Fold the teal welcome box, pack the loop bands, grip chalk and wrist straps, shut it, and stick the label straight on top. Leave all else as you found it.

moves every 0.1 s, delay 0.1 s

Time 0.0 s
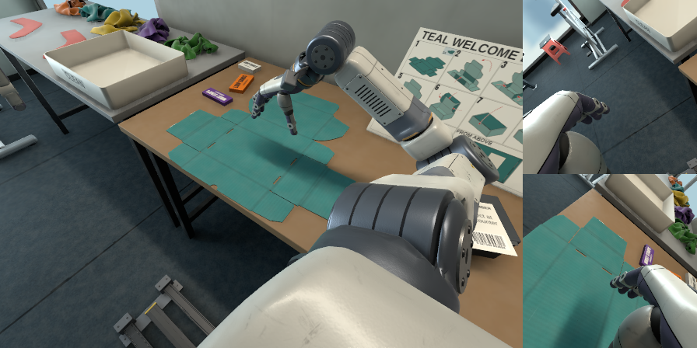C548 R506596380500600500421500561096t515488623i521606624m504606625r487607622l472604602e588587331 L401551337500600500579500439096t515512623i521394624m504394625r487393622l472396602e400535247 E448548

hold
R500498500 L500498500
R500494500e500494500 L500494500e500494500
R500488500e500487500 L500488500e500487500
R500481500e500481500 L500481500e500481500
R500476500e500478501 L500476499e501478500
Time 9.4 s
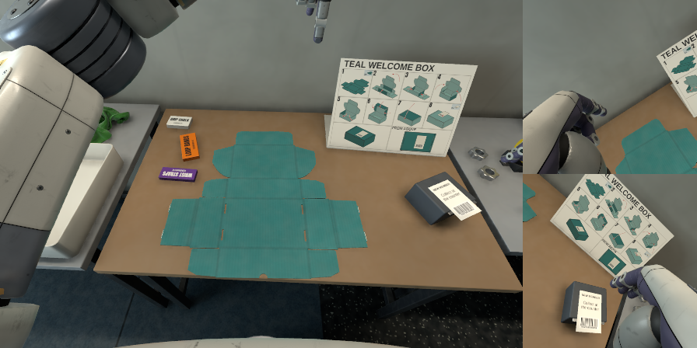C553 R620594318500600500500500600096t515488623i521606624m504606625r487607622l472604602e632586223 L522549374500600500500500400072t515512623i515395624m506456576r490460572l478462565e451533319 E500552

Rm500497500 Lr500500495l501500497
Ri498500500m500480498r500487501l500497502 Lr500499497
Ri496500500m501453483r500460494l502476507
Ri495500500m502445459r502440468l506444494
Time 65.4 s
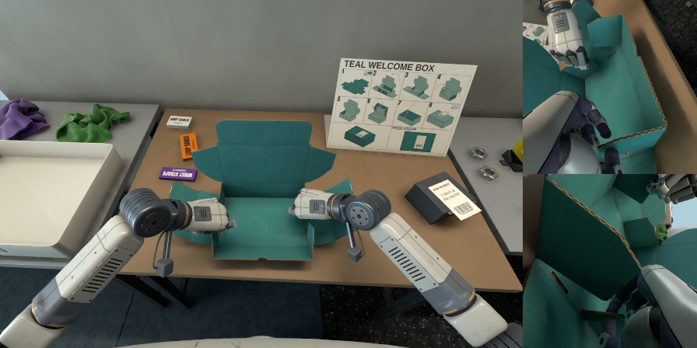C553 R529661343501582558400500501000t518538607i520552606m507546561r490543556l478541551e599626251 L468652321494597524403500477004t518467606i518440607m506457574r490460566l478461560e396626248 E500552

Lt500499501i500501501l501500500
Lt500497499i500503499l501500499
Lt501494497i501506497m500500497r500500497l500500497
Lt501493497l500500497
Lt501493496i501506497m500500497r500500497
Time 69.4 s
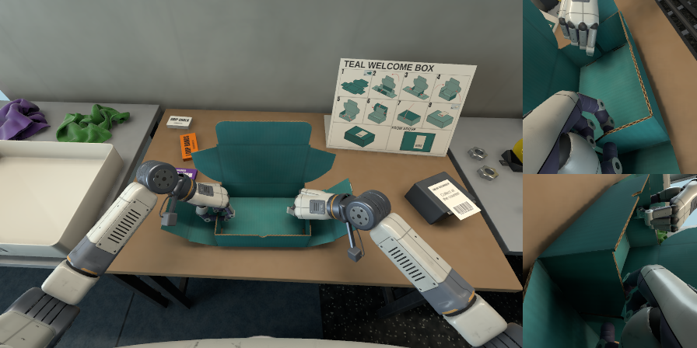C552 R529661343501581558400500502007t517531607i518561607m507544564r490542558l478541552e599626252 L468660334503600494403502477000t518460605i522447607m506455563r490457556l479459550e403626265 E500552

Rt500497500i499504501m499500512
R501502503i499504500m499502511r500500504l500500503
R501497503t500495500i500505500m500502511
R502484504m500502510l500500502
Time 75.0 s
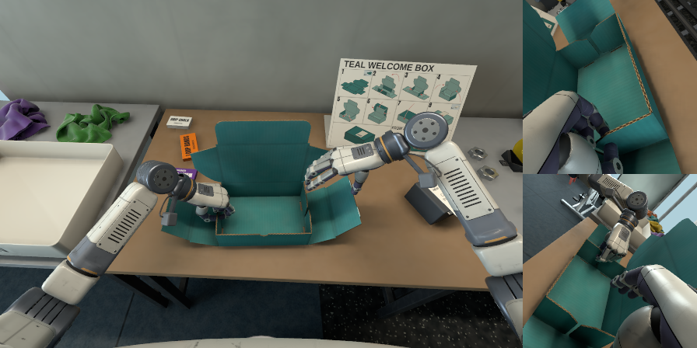C552 R541628337479598500402479501096t515488623i521606624m504606625r487606622l472602603e607613272 L468660333503600494403502477000t519461606i519446607m506455563r490457556l479459550e403626265 E500552

hold
Lt503491496i500509495
R503501502t500502501i500497501m500497500r500498500l499500500 L499508499
R520502504
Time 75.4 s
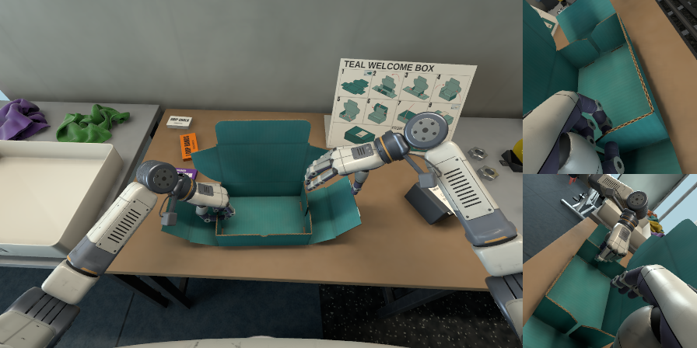C552 R541628337479598500402479501096t515488623i521606624m504606625r487606622l472603603e607613272 L468660334503600494403502477000t520461605i521446606m506455563r490457556l479459550e403626265 E500552

R539503507500499500500t500505501i500495501m500495500r500495500l500498501
R548504508500499501500t500510502i500495501m500499500
R545506507t500505501i500496500m500495500r500496500l500498501
R540509506500499501500t500506502i500497501m500498501r500497500
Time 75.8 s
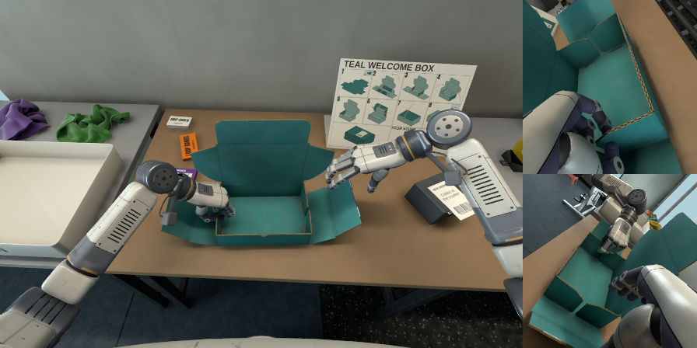C552 R553628339479598500402479500093t515493624i521600626m504602625r487602622l472599605e611610270 L468660334503600494403502477000t520461605i521446607m506455563r490457556l479459550e403625265 E500552

R535511506t500514503i500493502m500495501r500495500l500498501
R530512506500499501500t500500499i500497500m500496500
R526513505499499502500t500501498i500499499r500495500l500498501
R521514505t500495497m500496499r500496500l500498501
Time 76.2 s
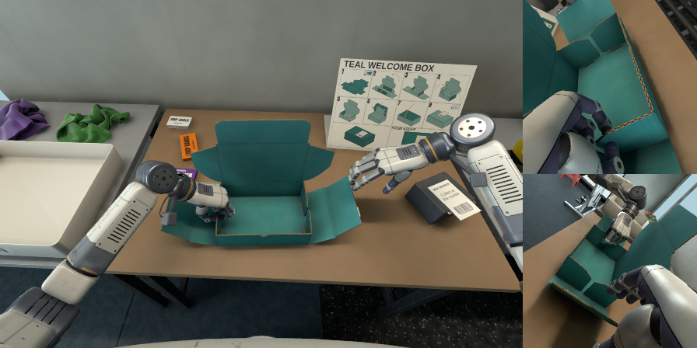C552 R568632341477597500403477499076t515504627i521594627m504597626r487597622l473596607e614608268 L468660334503600494403502477000t520461605i521446607m506455563r490457556l479459550e403625265 E500552

R517515504500500502500t500499499i500499499m500495500r500495500l500496502
R511516503500500502500t500503500i500497500m500495500r500496500
R507518502500500503500i500496500m500496500
R502523502500500504500t500504500i500498500m500499500
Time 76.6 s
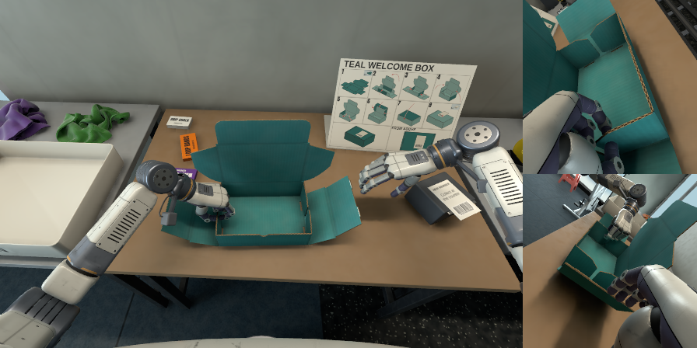C552 R576639342473596500404473498075t515502625i521593626m504591625r487590621l472592608e614608267 L468660334503600494403502477000t520461605i521446607m506455563r490457556l479459550e403625265 E500552

R497529502500500506500t500514500i500493500m500496500
R492532501499500507500t500504500i500498500m500498500
R489530501499500506500t500497500m500501500
R484518500500500504500m500502500
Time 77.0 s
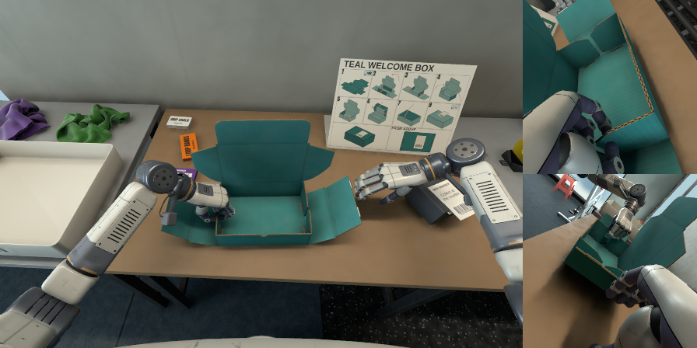C552 R575648343466594499406466498061t515511625i521587626m504588625r487590622l472592608e611612267 L468660334503600494403502477000t520461606i521446607m506455563r490457556l479459550e403625265 E500552

R479504501
R473492501500500499500
R468486500500500497500
R464480500500500494500
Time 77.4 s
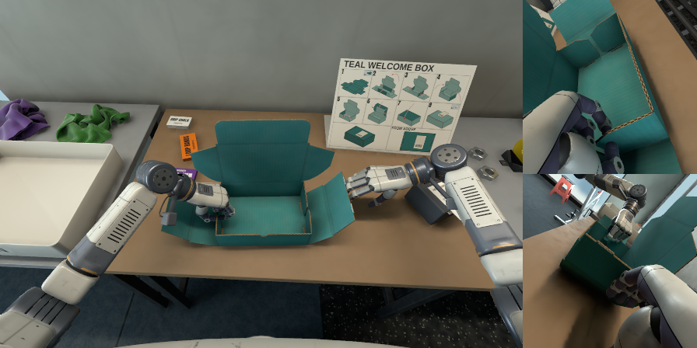C552 R565650342464593499407464498070t515504625i521589626m504589625r487590622l472592608e607615267 L468660334503600494403502477000t520461606i521446607m506455563r490457556l479459550e403626265 E500552

R462477500500500492500
R461477501500500490500
R461480501500500489500
R462484501500500488500
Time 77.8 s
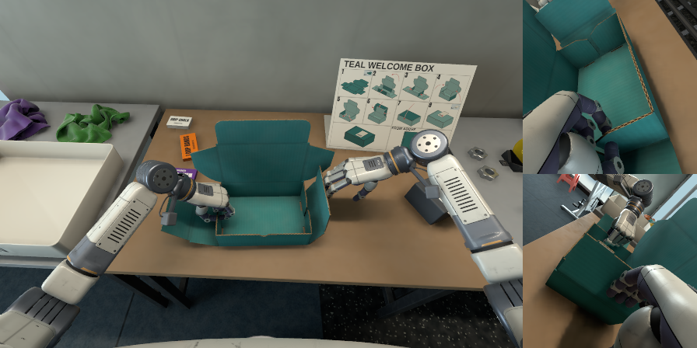C552 R552643342473596499404473498070t515504625i521589626m504589625r487590622l472592608e606615269 L468660334503600494403502477000t520461606i521446607m506455563r490457556l479459550e403625265 E500552

R463489500500500488500
R465494500500500488500
R466498501501500489500
R470503501500500491500
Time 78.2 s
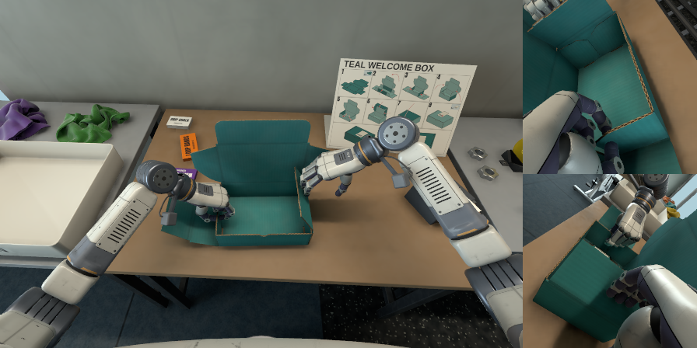C552 R538638342490600500401490498070t515504625i521589626m504589625r487590622l472592608e601614277 L468660334503600494403501477000t520461606i521446607m506455563r490457556l479459550e403625265 E500552

R474507500500500493500
R480512500i500503500
R485517501
R489522501i500505499
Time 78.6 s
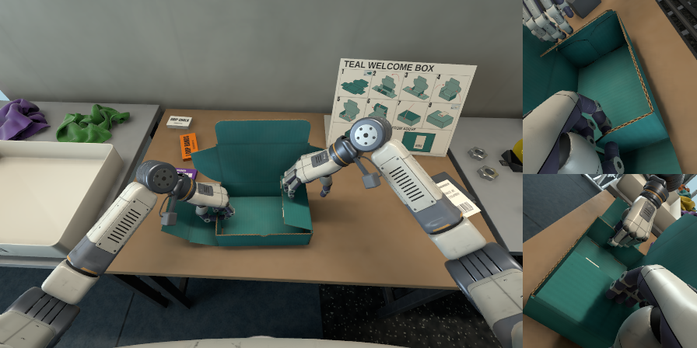C552 R527640341500600500400500498069t515504625i521586626m504589625r487590622l472592608e596615282 L468660334503600494403502477000t520461606i521446607m506455563r490457556l479459550e403625265 E500552

R492524501t500502499i500501499m500498500r500498500l500498501
R494526501t500506500i500497500
R495526501t500517499i500489500m500496500r500495500l500495501
R496526501t501527497i500483499m500492499l500496500
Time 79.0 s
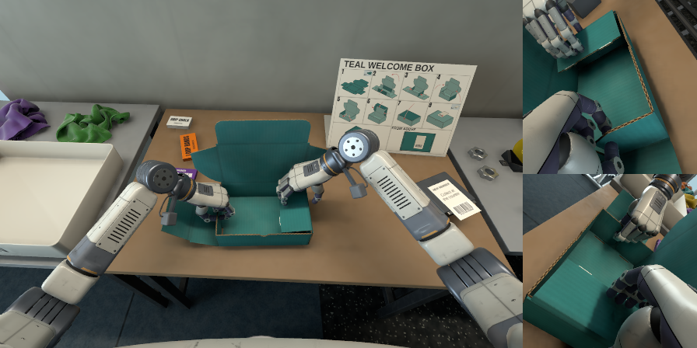C552 R524650341500600500400500498063t515508624i521586625m504587625r487588622l472590609e593618280 L468660334503600494403502477000t520461606i521446607m506455563r490457556l479459550e403626265 E500552

R498525501t501524496i500485498m500490499r500494500l500495500
R500523501t501519497i500488499m500491500r500489500l499492499
R500521501t501514498i500495500r500490500
R501517501t501508499i500502501m500499500
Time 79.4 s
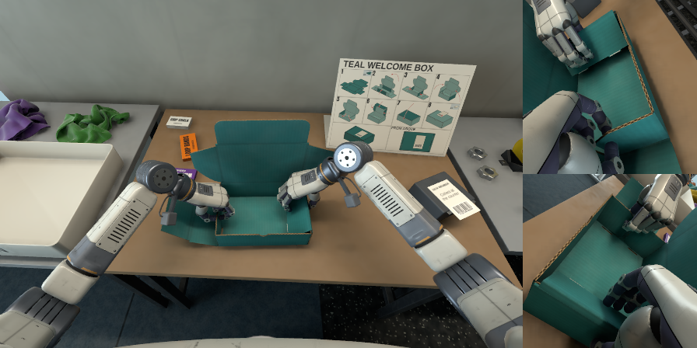C552 R524658342500600500400500498039t515519624i521570624m504576624r487578622l473578611e591620279 L468660334503600494403501477000t520461606i521446607m506455563r490457556l479459550e402625265 E500552

R503513500t500504500i500505501m500502500
R506508501t500502500
R508505501t500504500i500499500
R509501502t501513498i500492499m500498500
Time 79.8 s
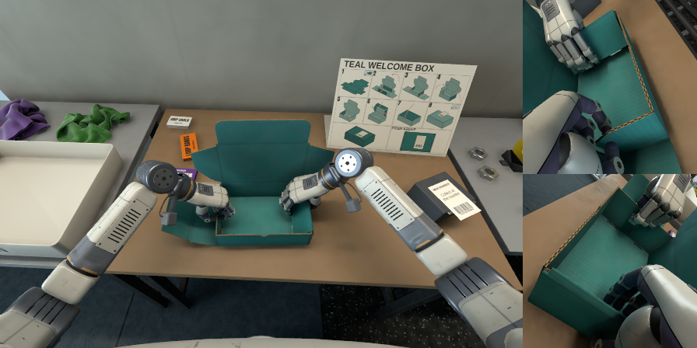C552 R526662341500600500400500498040t515521624i521576625m504577624r487574622l472577609e592621277 L468660334503600494403502477000t520461606i521446607m506455563r490457556l479459550e403626265 E500552

R508499501t501508499i500495499m500498500
R505498501t501508498i500490499m500493500r500495500l501495500
R502498501t500505499i500490499m500493500r500492500l501492500
Rt500506499i499489499m500493500l500493500
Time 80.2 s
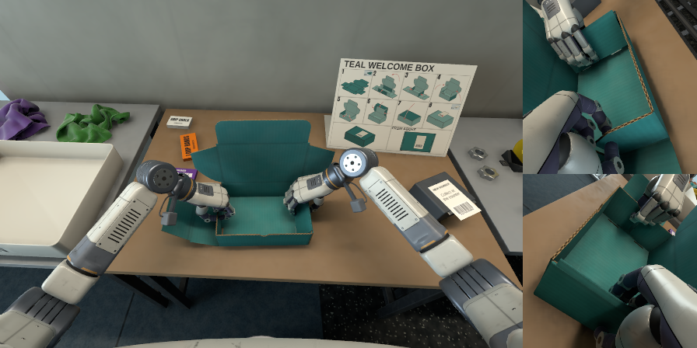C552 R529662341500600500400500498028t516531622i521573625m504574625r487573622l472575609e593620276 L468660334503600494403502477000t520461606i521446607m506455563r490457556l479459550e403626265 E500552

Rt500508498i499489498m500494499r500498499l500495500
R500501501t501510498i499489498m500494499r500497499l500496500 L500501501500500500500
Rt501511497i500489498m500494499l500496500
Rt501513496i500488497m500493498r500498500
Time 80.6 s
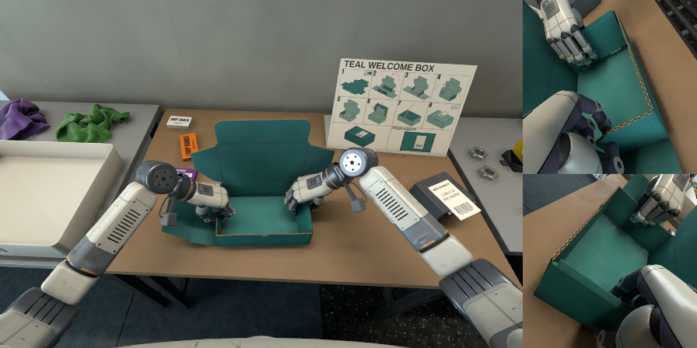C553 R528662341500600500400500498022t516532623i521568625m504569625r487568621l472567610e593620276 L468660333503600495403502477000t520461606i521447607m506455563r490457556l479459551e403625265 E500552

Rt501515495i500488497l500497500 L500501500
Rt502516495i500488497r500499500
Rm501494499r500497499
Rt501511497i500491498m500496499r500498500
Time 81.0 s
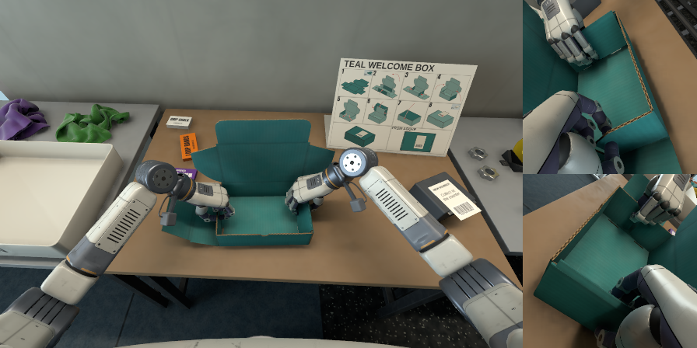C553 R529662341500600500400500498020t516532623i521567625m504567625r487567621l472563610e593620276 L468660333503600494403502477000t520461606i521447607m506455563r490457556l479459551e403625264 E500552

R500499500t500505499i500496499m500498500r500499500
R501499499t500501500i499500500m500500499r500501500
R502498499t500499500i500502500m500502500r500503500l500502500
R502498499t500502499i500499499m500499499r500499500l500499500
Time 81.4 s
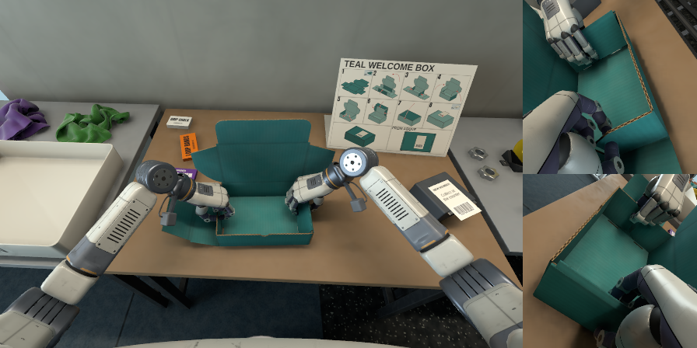C553 R529662341500600500400500498022t516531623i521567626m504568626r487567621l472563610e594620276 L468660333503600494403502477000t520461606i521447607m506455563r490457556l479459551e403625264 E500552

R501498500i500497499r500499500l500499500
R500498500t499497501i500498500m500499500r500498500l500501500
R499498501t500510498i500492498m500496499
Rt502523492i499486496m501493498r501497499
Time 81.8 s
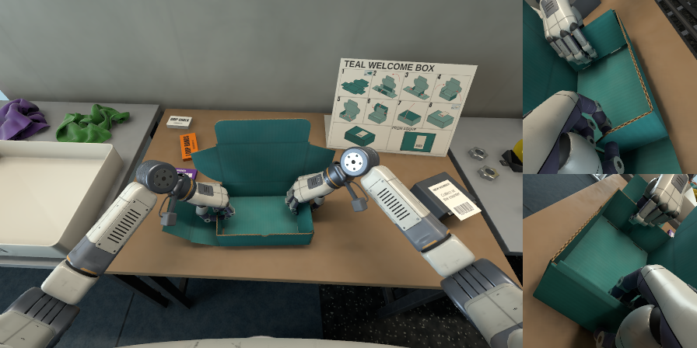C553 R529661341500600500400500498024t516530623i521569626m504569625r487568622l472564610e594620276 L468660333503600494403502477000t520461606i521447607m506455563r490457556l479459551e403625265 E500552

R499498500t503530488i499482494m501491497r501495499
hold
R498497500i499483494m500491497r500496499l500497499
R498496500r500495499
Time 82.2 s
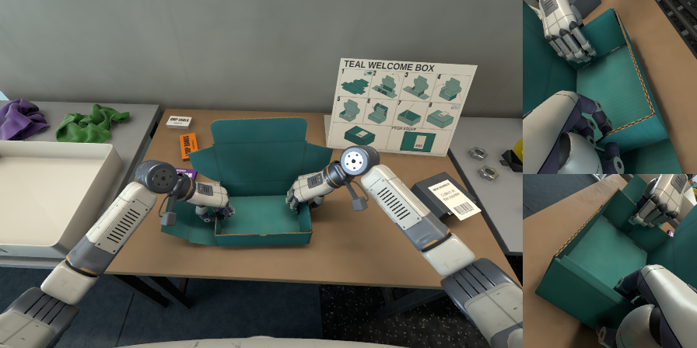C553 R529660341500600500400500498014t515536622i521565625m504566625r488565621l472565610e594620276 L468660333503600494403502477000t520461606i521447607m506455563r490457556l478459551e402625265 E500552

R498496500i500483495
R499496500500500501500
Rr500495499
R499498500
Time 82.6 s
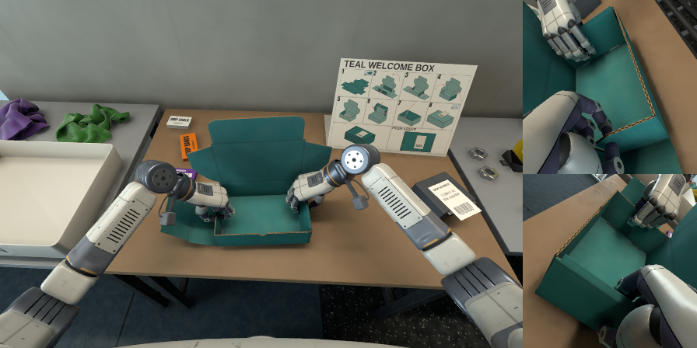C553 R529659341500600500400500498013t515536622i521564625m504565625r487564622l472563609e594620276 L468660333503600494403502477000t520461606i521447607m506455563r490457556l478459551e403625265 E500552

hold
R499501500i499484494r501494498l501499500
R499505500
R499510500
R499509500
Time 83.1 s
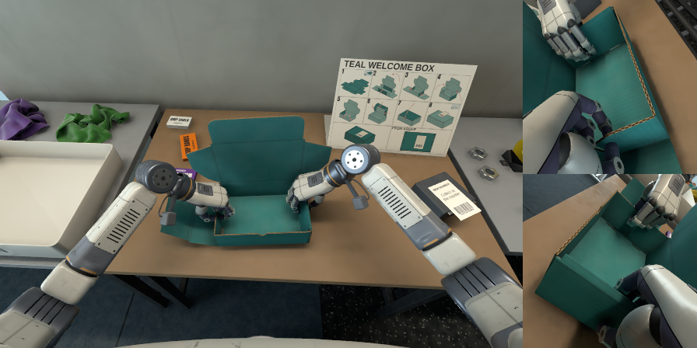C553 R529659341500600500400500498013t515537622i522564625m504564625r487564622l473563609e594620276 L468660333503600494403502477000t520461606i521447607m506455563r490457556l478459551e403625265 E500552

hold
hold
hold
R500500500500500506500t504526488i499484494
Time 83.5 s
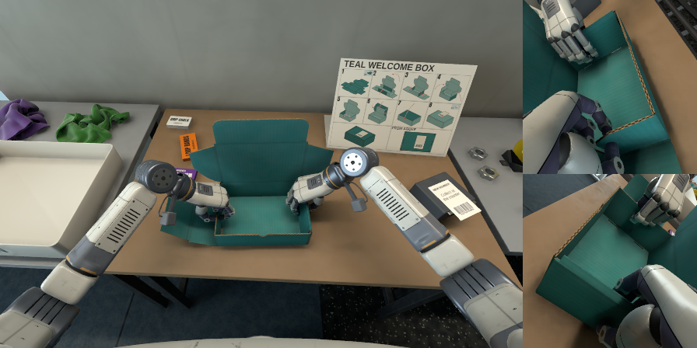C553 R529661341500600500400500498012t516536622i522563625m504564624r488563621l473562609e594620276 L468660333503600494403502477000t520461606i521447607m506455563r490457556l478459551e402625265 E500552

R501499500500500511500t504528487i499483493m500493497
R502499500500500512500t504530486i498480493m500490497l500499500
R501498500500500511500i498480492m500490496r500494498
R500499500500500508500
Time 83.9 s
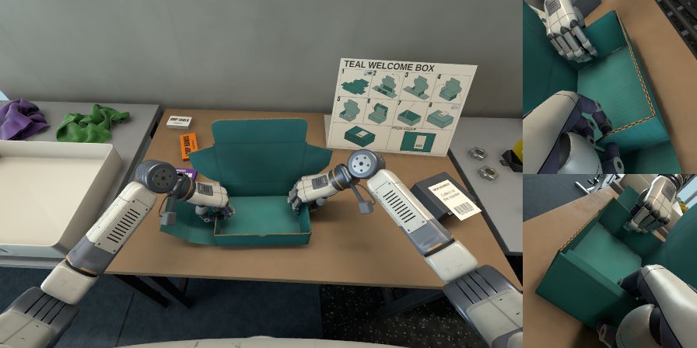C553 R529661341489599500401489497010t516538622i521563625m504564625r488563622l473563609e594621273 L468660333503600494403502477000t520461606i521446607m506455563r490457556l478459551e403625265 E500552

R500499501500501506500l501497499
Ri500480492r501493498
hold
hold
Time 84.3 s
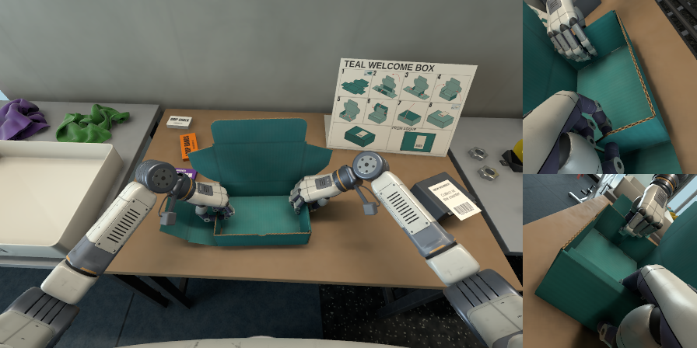C553 R529661341481598500402481497009t515539622i521563625m503563625r487563622l473564609e595622272 L468660333503600494403502477000t520461606i521446607m506455563r490457556l478459551e403625265 E500552

R500499500500501506500
R501499500500501511500
R501500500500501512500t504527487m501491496r500493497
R501499501500501511500
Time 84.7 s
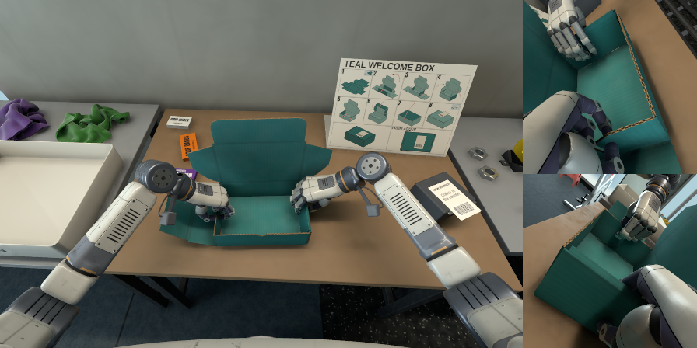C553 R529661341473596499404473498009t516539622i522562625m503563625r488563622l473564609e594622271 L468660333503600494403502477000t520461606i521446607m506455563r490457556l478459551e403625265 E500552

R500499501500501508500
R500499501500501506500
hold
R499498500
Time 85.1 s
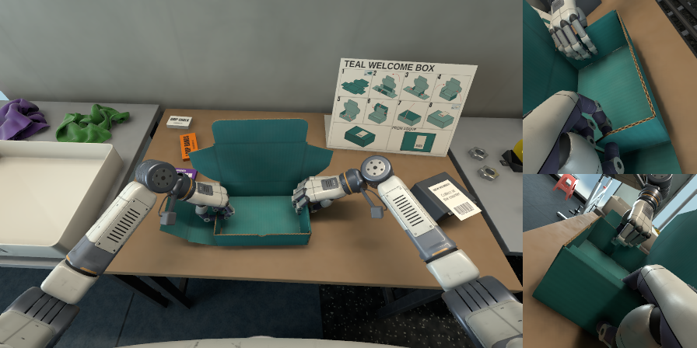C553 R529661341466594498406466497009t516538622i522562625m504562625r487562622l473565609e594623269 L468660334503600494403502477000t520461606i521446607m506455563r490457556l478459551e403625265 E500552

hold
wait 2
L500500500
hold
hold
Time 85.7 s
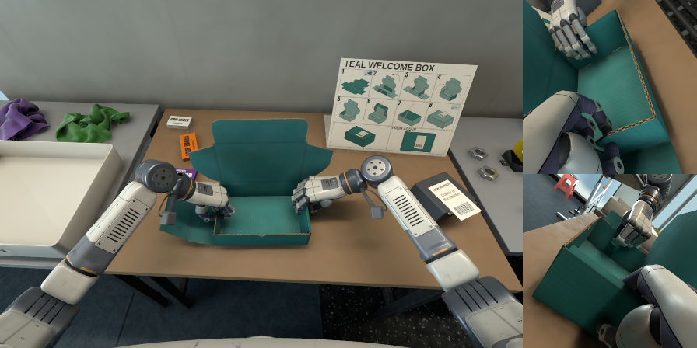C553 R529661341466594498406466497009t516538622i522562625m504562625r487562622l473565609e594623269 L468660334503600494403502477000t520461606i521446607m506455563r490457556l478459551e403625265 E500552

hold
Rt503527487 L500500500
hold
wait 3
R499499501500501500500 Lt501495498i499505497
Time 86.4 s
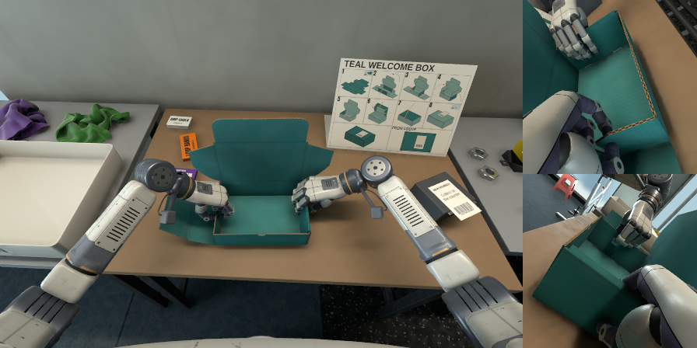C553 R529661341466594499406466497009t516538622i522562625m504562625r487562622l473565609e594623269 L468659334503600494403502477000t520461606i521446607m506455563r490457556l478459551e403625265 E500552

R499499501501501497500 Lt500501500i500501500
R499499501501501494500t502527488r501493497l501496499 Lt500502500i500498500
R499500500500502493500 Lt501501500i501499500
R499500500500501493500 Lt501502500i501497500
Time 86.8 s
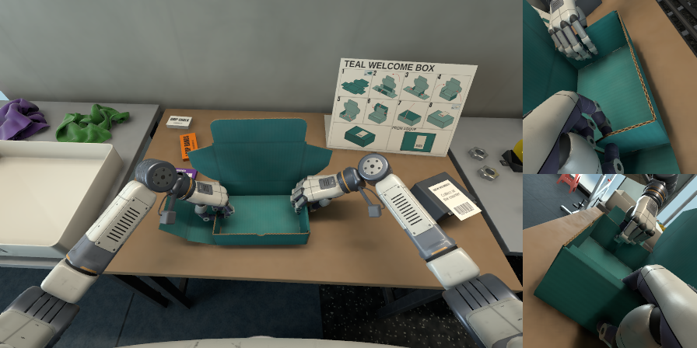C553 R529661341473596499404473497007t516540622i522561625m504562624r487562621l474564609e594623270 L468660334503600494403502477000t519463606i521445608m506455563r490457556l478459551e403625265 E500552

R499500500500501493500t502523489 Lt501500500i501499500
R499500500500501492500 L501498499t499509500i499490500m500500502r500501502l500501502
R499501499500501491500 L501495499t499506500i499494500m500502506r500500503l501503503
R499501499500500491500t501523489i498480492m500492497 L500482499t498509500i497491500m500502508r500501504l500501505
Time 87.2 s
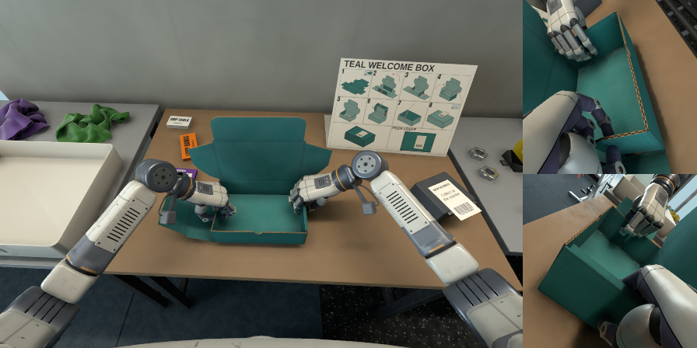C553 R528661341483599499401483498004t516541621i522560625m504560624r488560620l474562608e594622272 L468659333503600494403502477006t519468606i521439608m506455564r490457557l478459552e403625265 E500552

R498501500500500491500 L500468500i498494500m500501507r500500504l500501503
R498501500500500491500t502525489l499501501 L500460500t498505500i497494500m500500505r500503504l500500502
R498501500501500492500 L500463500r500502504l500500502
R499501500501500494500t502527487i498480492m501493498 L502471499500498500500r500502503
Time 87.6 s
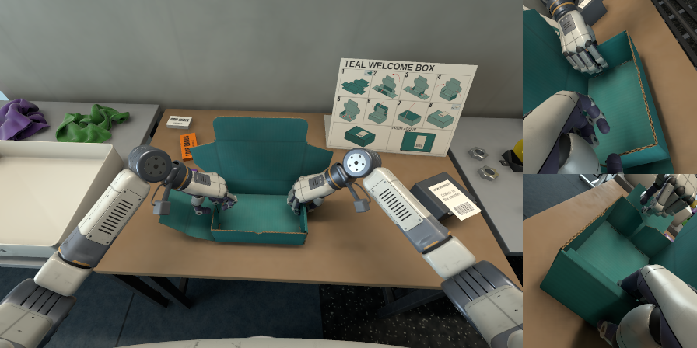C553 R528661341496600499400496498003t516541622i522559625m504559624r488558620l474561609e594620275 L468647333503600494403502477016t517475606i518431608m506457573r490459563l478461556e401623268 E500552

L505479499501496499500m500500501r500500502
Rt502528486i498479491m501492497l500499500 L510484497502493498500r500500502l501500502
L514486495503490497500
L519488492504487497500
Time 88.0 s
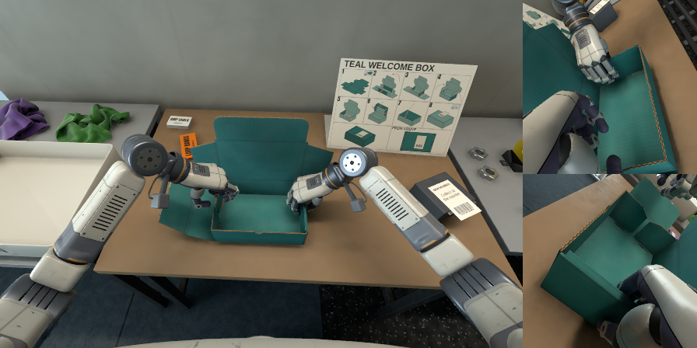C553 R528662341500600500400500498003t515541623i519559625m504559624r488558620l473561609e594620276 L471638333505600496405504470017t517475606i517431608m506457574r490460566l479461558e401622270 E500552

L523490491505484496500l500500501
L528491490506481495500e519518480
Rl500499500 L531493488507478495500
L534495487508476494500
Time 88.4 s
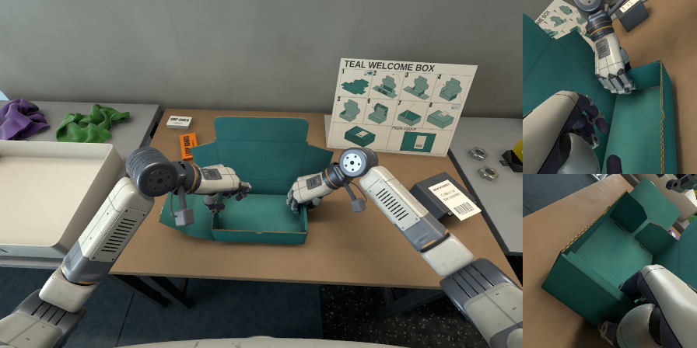C553 R528662341500600500400500498003t514541623i518559625m504559624r488558620l473561609e594620276 L481634329511599505415512449017t517475606i517431608m506457574r490460566l479461559e405627264 E500552

L533497488508476494500
L522498492505484496500
L509499497
L500500500501499500500
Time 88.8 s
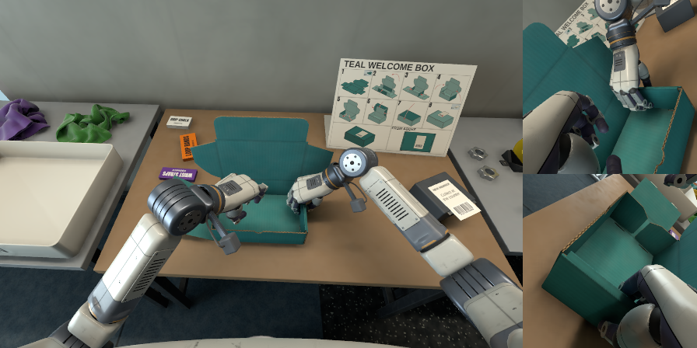C553 R528662341500600500400500498003t514541623i518559625m504559624r488558620l473560609e593620276 L492633326514598517432522430017t517475606i517431608m506457574r490460566l479461559e417635254 E500552

L499501501
Rt504529485r500498500l500499500
hold
hold
